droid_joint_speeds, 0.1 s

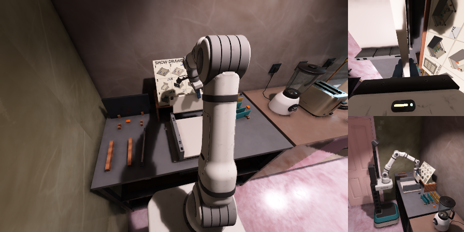R joints 9 26 93 -21 61 -88, 602 -151 263, -1 -31 -95, 100 -1 -1, 16. Torso joints 566. Base. Camera 3 133 739, 68 -15 -71, -21 -98 0

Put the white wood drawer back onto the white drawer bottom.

[0.01, 0.04, 0.06, -0.02, -0.09, 0.03, 1.00, 0.000, 0.000, 0.000, 0.00]
